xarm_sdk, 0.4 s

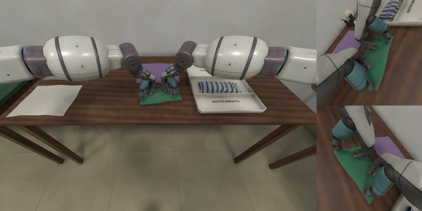R 762 -67 839, -21 -13 -97, 81 53 -25, 50, tips 21 23 153, 30 93 154, 6 93 154. L 738 71 841, -21 14 -97, -81 53 25, 50, tips 21 -23 153, 30 -93 155, 6 -93 155. Base. Head 0 49. Camera 233 0 1322, 66 0 -75, 0 -100 0
right.set_servo_cartesian([761.7, -66.9, 838.6, -165.8, -0.4, 123.1])
right.set_gripper_position(355)
right.move_thumb(20.9, 23.0, 153.2)
right.move_index(30.0, 93.3, 154.5)
right.move_middle(5.8, 93.0, 154.3)
left.set_servo_cartesian([738.0, 70.7, 840.7, 165.6, 0.2, -123.0])
left.set_gripper_position(358)
left.move_thumb(21.3, -22.7, 153.0)
left.move_index(29.8, -93.2, 154.9)
left.move_middle(5.8, -93.2, 154.6)
base.move(0.0, 0.0, 0.0)
head.move(0.1, 48.6)

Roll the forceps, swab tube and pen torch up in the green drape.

right.set_servo_cartesian([761.9, -67.0, 835.7, -165.9, -0.4, 123.1])
right.set_gripper_position(354)
right.move_thumb(20.9, 22.7, 153.2)
right.move_index(30.0, 93.4, 154.4)
right.move_middle(5.8, 93.1, 154.2)
left.set_servo_cartesian([737.8, 70.6, 837.4, 165.6, 0.1, -122.9])
left.set_gripper_position(357)
left.move_thumb(21.4, -22.7, 153.0)
left.move_index(29.6, -93.0, 154.9)
left.move_middle(5.8, -93.8, 154.8)
base.move(0.1, 0.0, 0.0)
head.move(0.2, 48.6)
